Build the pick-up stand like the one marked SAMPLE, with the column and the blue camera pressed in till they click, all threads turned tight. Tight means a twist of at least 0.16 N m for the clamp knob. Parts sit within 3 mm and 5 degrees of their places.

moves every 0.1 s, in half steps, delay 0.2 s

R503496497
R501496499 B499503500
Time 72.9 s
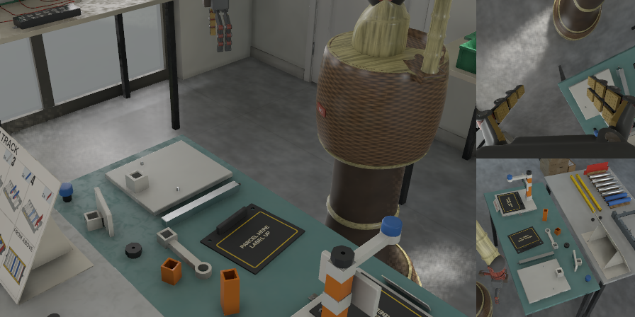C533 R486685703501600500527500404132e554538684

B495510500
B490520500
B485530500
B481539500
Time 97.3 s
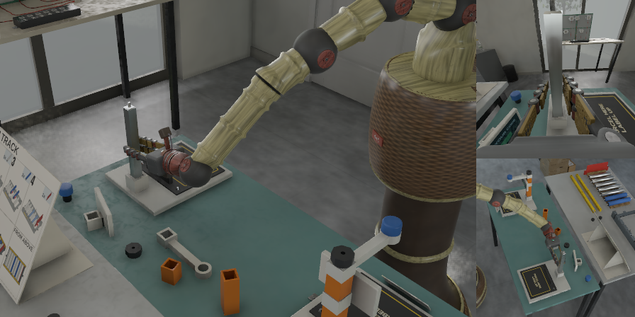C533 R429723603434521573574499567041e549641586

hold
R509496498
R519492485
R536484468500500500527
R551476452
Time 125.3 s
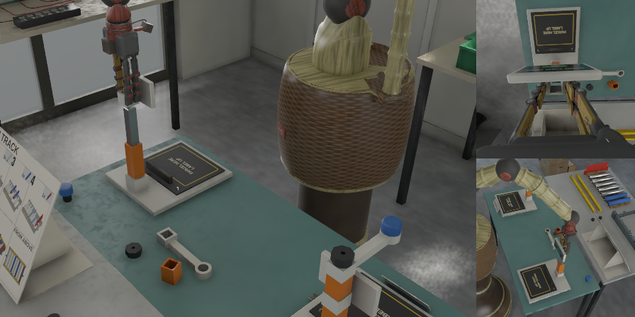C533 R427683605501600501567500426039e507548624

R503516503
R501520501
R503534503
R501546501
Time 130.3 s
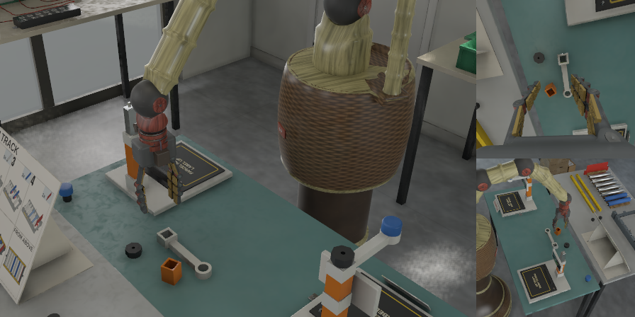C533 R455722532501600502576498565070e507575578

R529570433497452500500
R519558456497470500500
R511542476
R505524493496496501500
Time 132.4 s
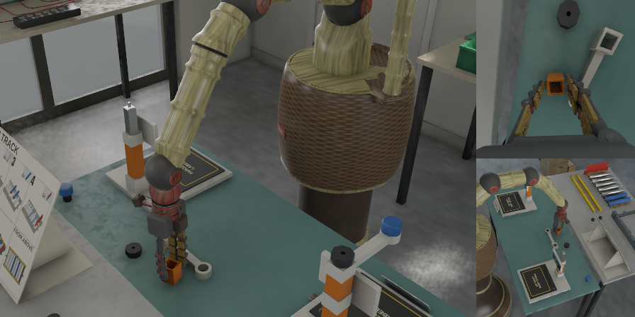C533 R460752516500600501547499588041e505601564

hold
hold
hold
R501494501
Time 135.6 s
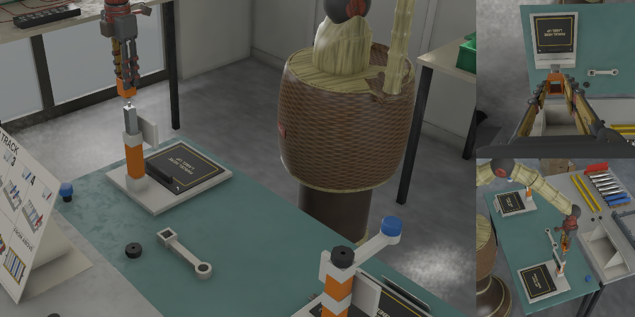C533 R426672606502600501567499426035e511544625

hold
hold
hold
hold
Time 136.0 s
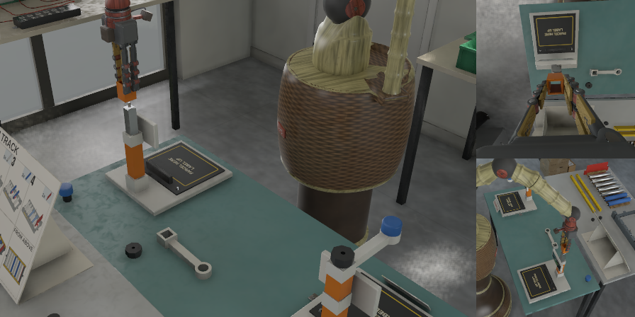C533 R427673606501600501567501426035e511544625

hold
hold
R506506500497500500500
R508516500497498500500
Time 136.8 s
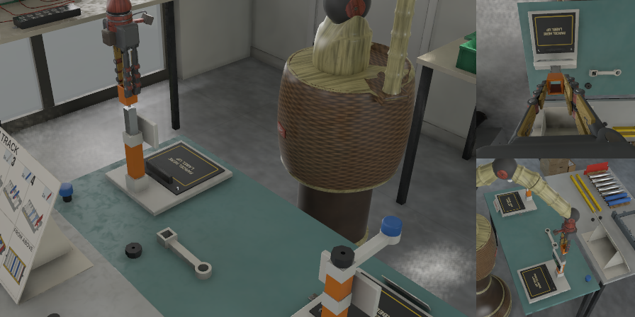C533 R427677606501600500568500426035e509546624

R503514503
R503516503
R501528501
R501542501
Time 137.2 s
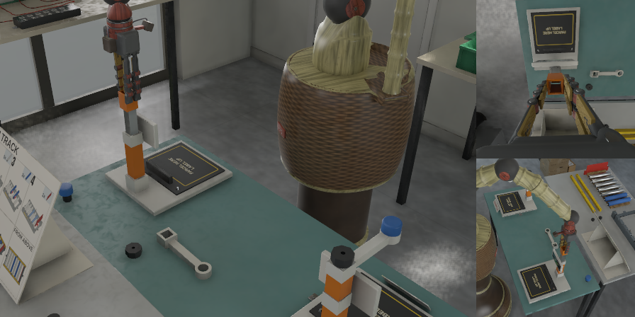C533 R427681606501600500568500426035e508547624

R501550501
R501552501
R501552501
R501548501
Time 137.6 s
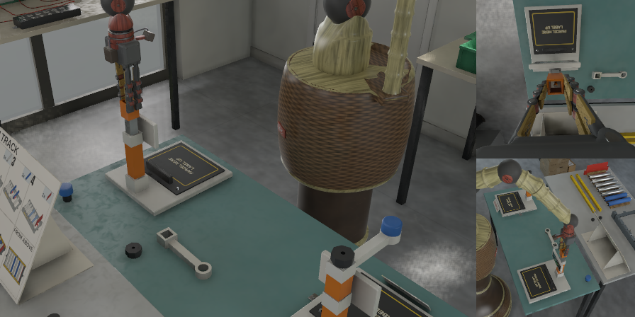C533 R427690606501600500568499426035e503552623

R501536501
R501522501
R501508501
hold
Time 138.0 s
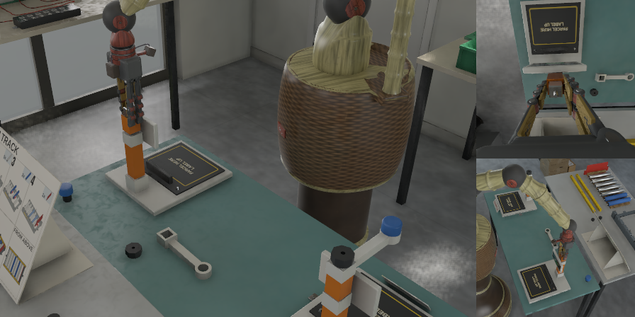C533 R427699606501600500568499426035e500556622

hold
hold
hold
R503502500500500500519
hold
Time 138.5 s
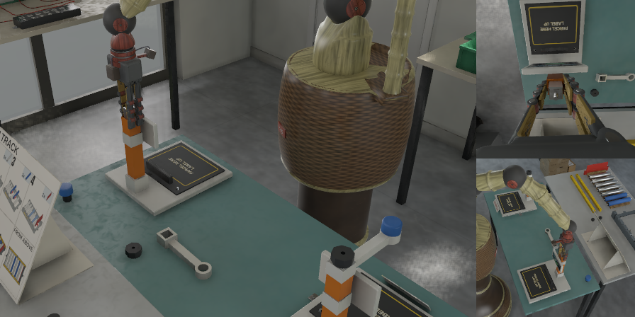C533 R427700606501600500567499426035e499557622

hold
hold
hold
hold
hold
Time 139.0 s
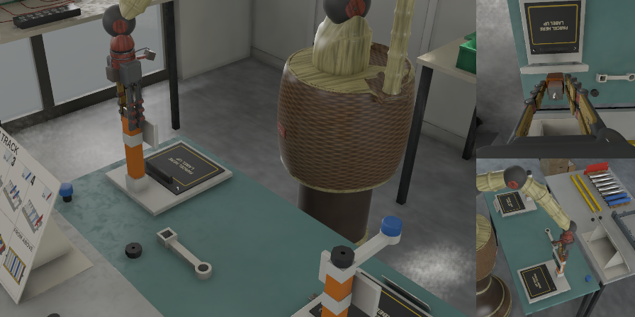C533 R427701605501600500567499426052e499557622

hold
R501488501
R500472503
R500444503
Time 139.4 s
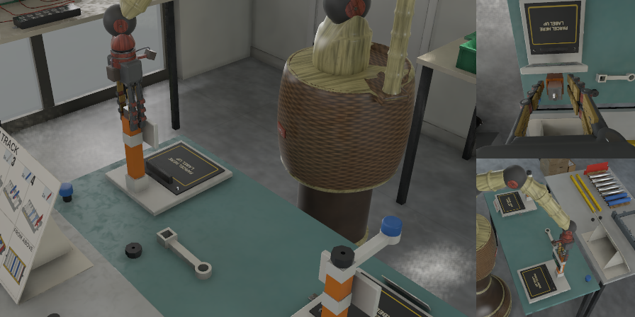C533 R427700605501600500567499426054e500556622

R503412503
R504394496500502500520
R509396486
R520426463500508500500
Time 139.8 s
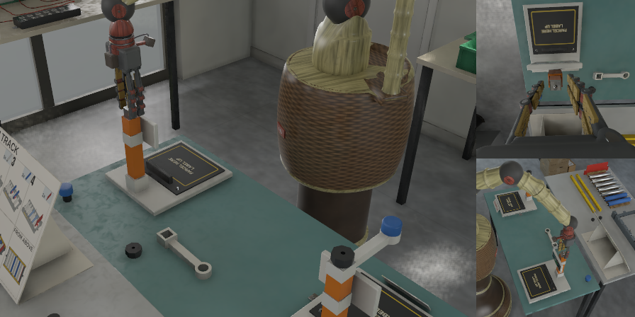C533 R427685605501600500567500426054e506549624

R537462431500520500500
R550500403500534497500
R559526390500550497500
R561542385500560500500
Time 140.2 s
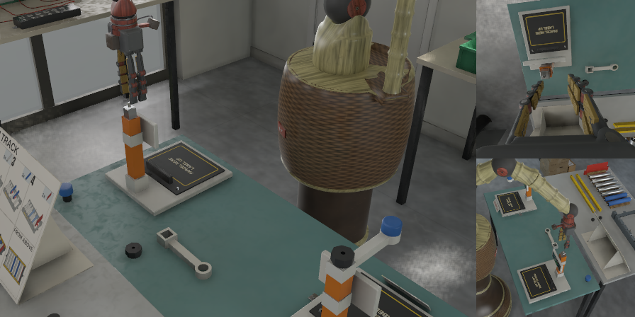C533 R433676593501600500557500418062e513544619

R562550387499564501500
R560558394497564500500
R557568399497566500500
R550582409497566500500
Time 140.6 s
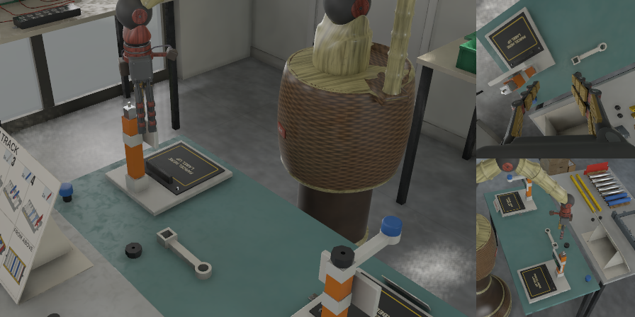C533 R445686570501600501518501402074e514548607

R544598420497566500500
R537612440497566500500
R528624459497566500500
R517632477497564500500
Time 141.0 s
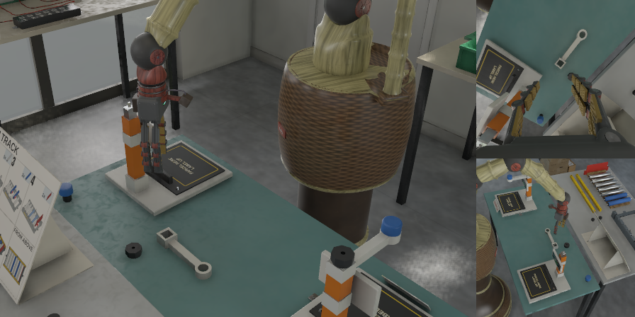C533 R453705553501600501473501404074e511559594

R509636492499564501500
R503626500497558503500
R501610504497546503500
R501582504497530503500
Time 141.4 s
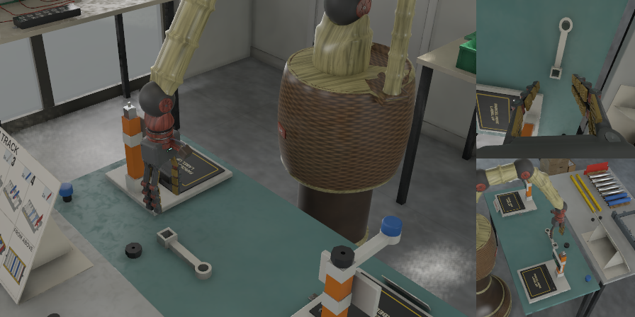C533 R455732550501600501435502424074e503576585

R501556504499514501500
R500532503499506501500
hold
R500500503499500501500
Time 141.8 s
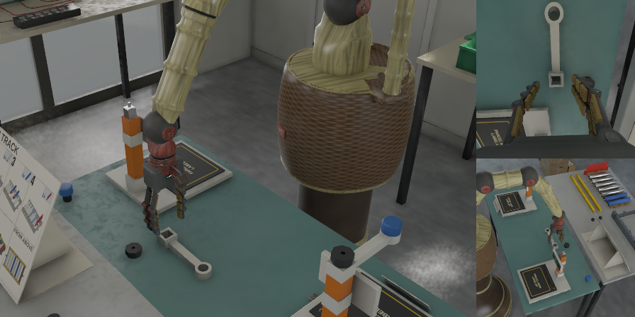C533 R455745550501600500425501434074e499586583

hold
hold
hold
R498510504
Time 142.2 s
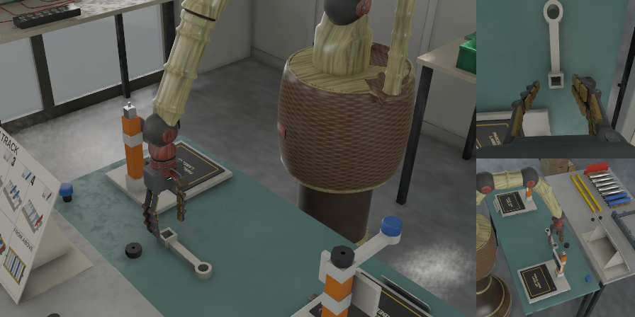C533 R455746550500600500425500434074e499587583

R498524507
R498540507
R498546504500500500480
R501542504
R500530503500500503460
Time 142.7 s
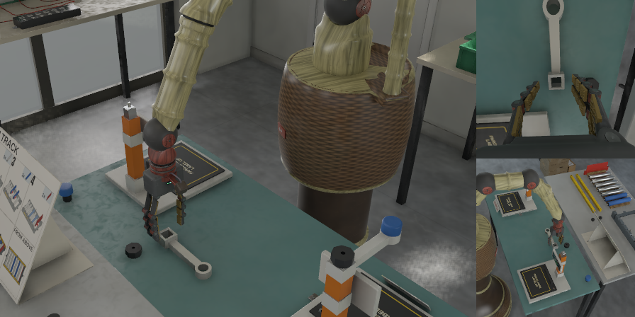C533 R455752550501600500425500434074e497593582

R500512503500500503460
R503502503500500500460
R501496501500500500460
R501496501500500500460
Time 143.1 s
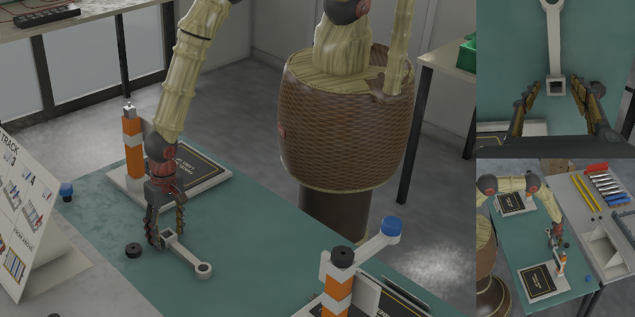C533 R454758551500600501425500434063e496597581

R501496501500500500460
R501496501500500500460
hold
hold
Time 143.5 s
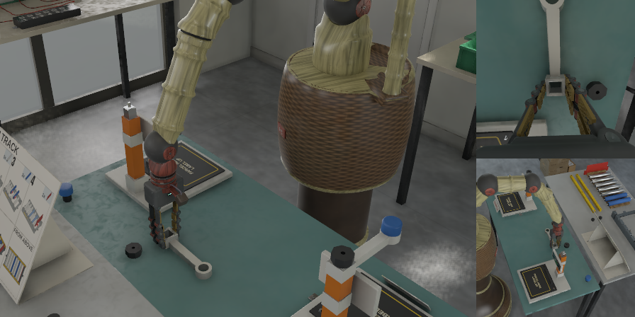C533 R455758551500600501425501434040e496597581

hold
R501494501
R501480501
R500462506
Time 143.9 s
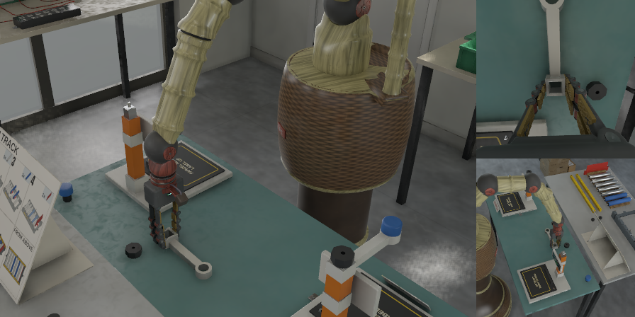C533 R455758550500600501425501434039e496597581

R492432518499496501500
R486410535499488499500
R475390550499474499500
R469386561501460499500
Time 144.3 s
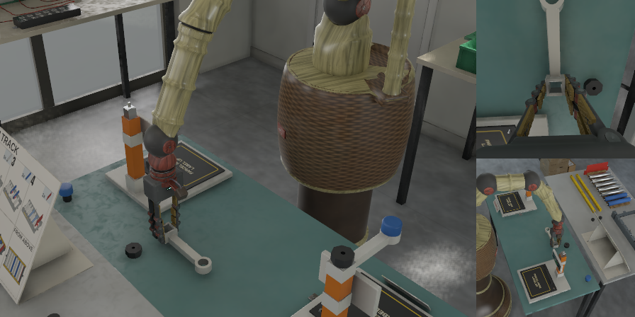C533 R454749552499600500426500433039e498587585

R465384569501446499500
R464386570501438499500
R465386572501434499500
R465386572501434499500
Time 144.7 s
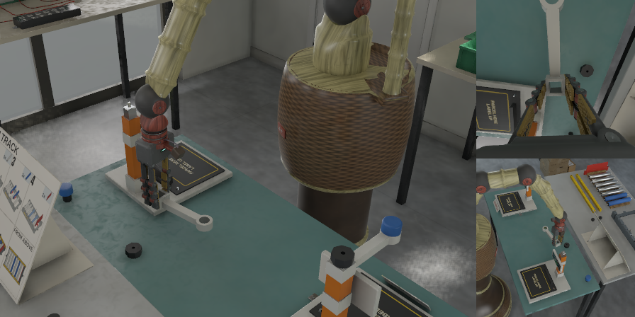C533 R448727564500600500449500414039e501570597

R464386570501434499500
R462386572503434500500
R464386573503432500500
R464386573501432499500
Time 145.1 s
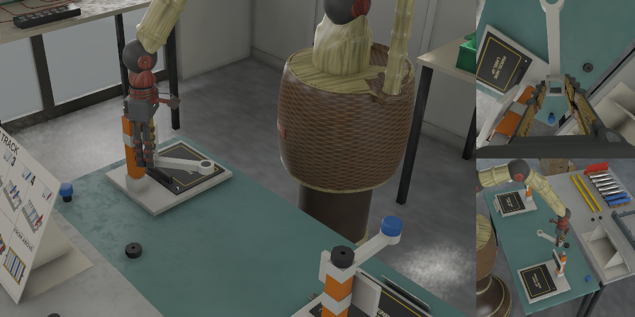C533 R441706578500600500492500400039e505556609

R465388572501434499500
R462392572500436500500
R465408569501442499500
R468430566501450499500
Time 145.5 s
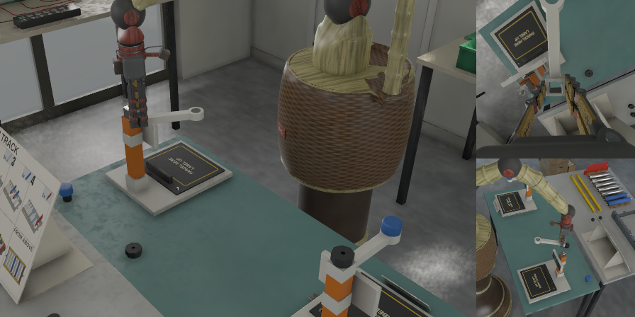C533 R434684592500600500537500407039e511546619

R473474554503462500500
R480512540501474501500
R490536525500486500500
R497532511500494500500
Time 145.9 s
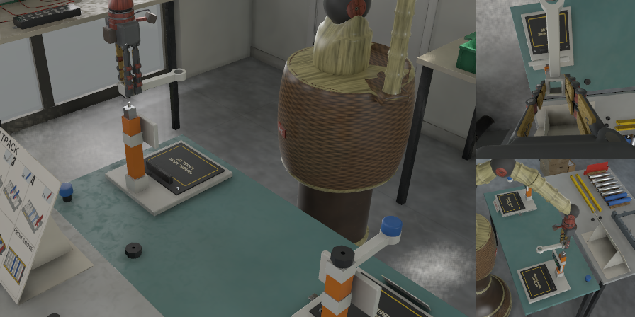C533 R428674604500600500564500423039e511544624

R501516504
hold
hold
hold
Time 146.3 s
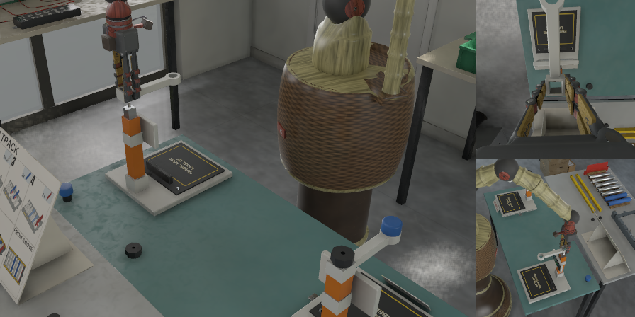C533 R426680606500600500568500426039e509546625

hold
hold
hold
hold
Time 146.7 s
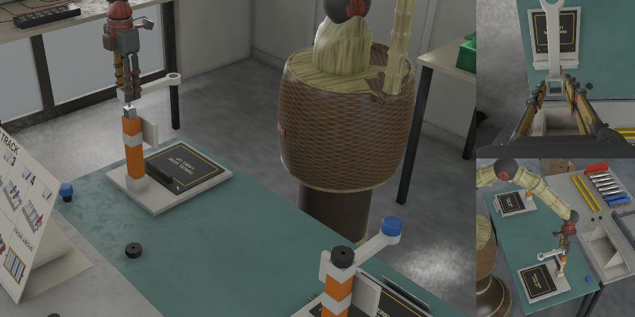C533 R427680606500600500568500426039e509546624

R506506500501500499500
R507516499
R506524500
R503522503
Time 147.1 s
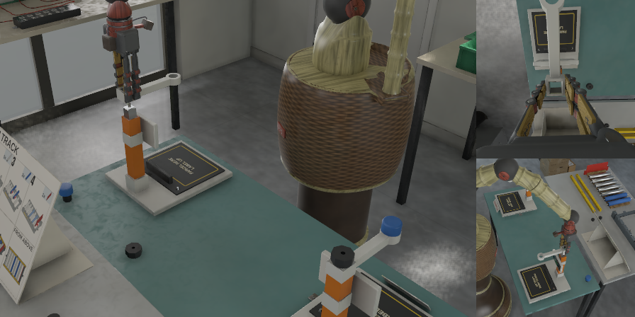C533 R427681606501600501568500426039e508547624

R503518503
R503514503
R503512503
R503514503
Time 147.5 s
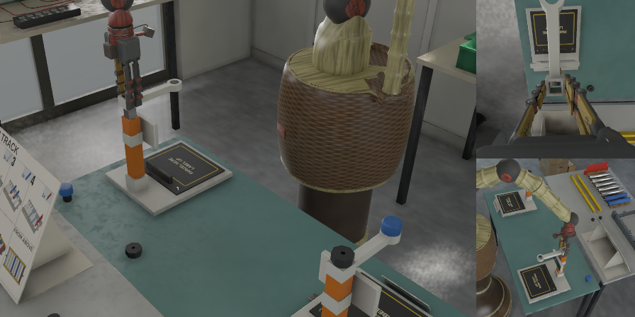C533 R427685606501600501568500426039e506549624

R501522501
R501530501
R501528501
R503518503
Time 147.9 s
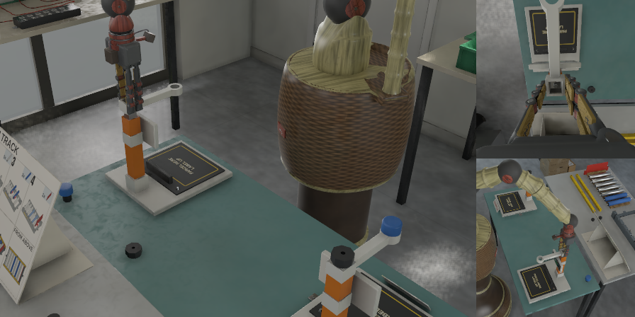C533 R427690606501600501568500426039e504552623

R503506503
hold
R503502503501500499500
hold
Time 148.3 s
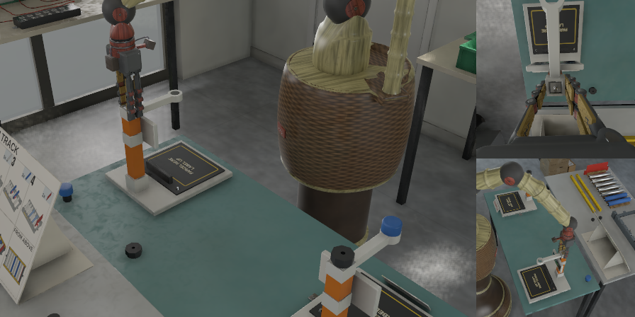C533 R427693606500600500568500426039e503553623

hold
hold
R503504503501500499519
hold
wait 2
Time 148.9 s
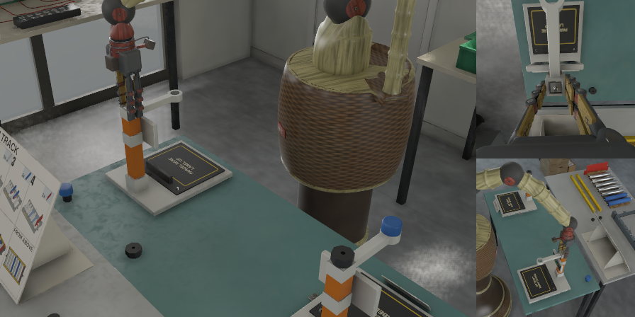C533 R427693606501600501568500426039e502553623

R503500500500500500500
R504494502
hold
hold
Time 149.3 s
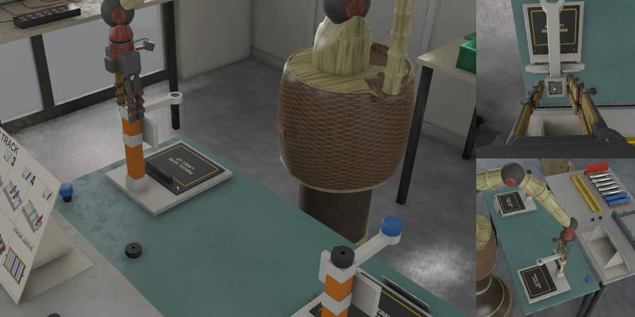C533 R427694605501600501568500426058e502553623

R501488501
R500474503
R499448501
R499422501
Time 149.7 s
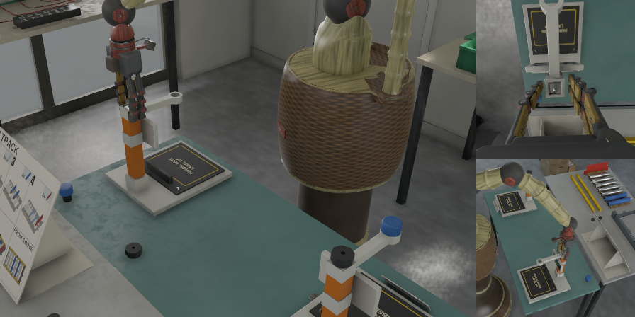C533 R427693606501600501568500426058e503552623

R486420496500498500516
R465442494
R438482488500496500500
R413520484500494500500
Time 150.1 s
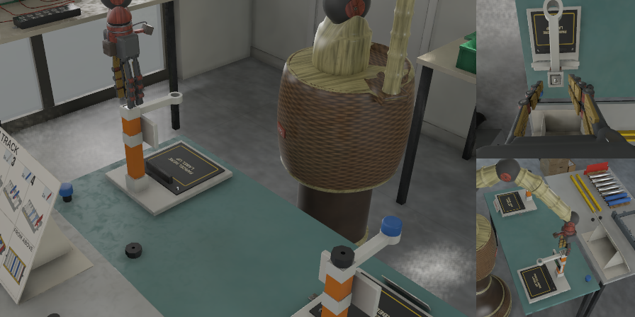C533 R426679605501600501568500427058e507548624

R405548481500492500500
R406560483500492500500
R412564483499490501500
R417566486499490501500
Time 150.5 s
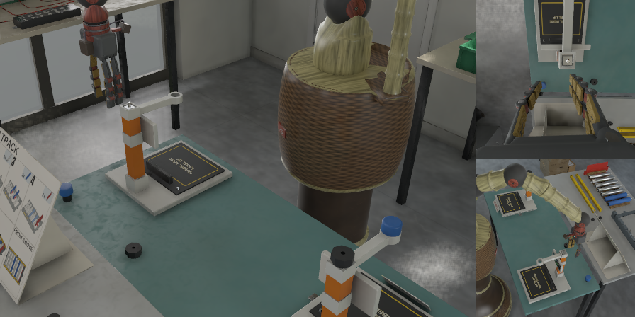C533 R408684602502600501571499430072e492561621

R421572485500490503500
R426580486500490503500
R434590487498490504500
R444596489498490504500
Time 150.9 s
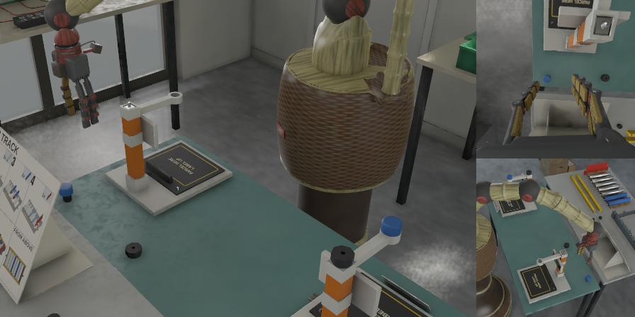C533 R391698599503600501576499435074e479581618

R457602491498490504500
R468606494500490503500
R482606498500490503500
R492598500500492503500
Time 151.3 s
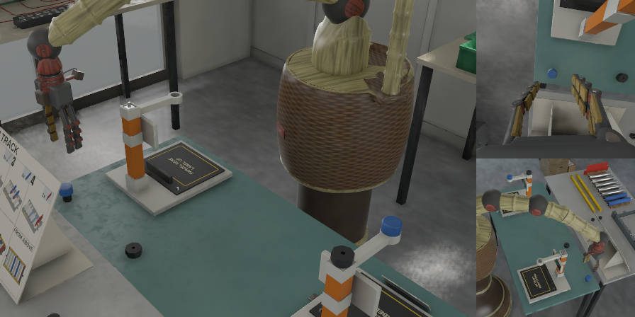C533 R380718596502600501580499440074e470604616

R499580501
R501554501497498503500
R504530502499498501500
hold
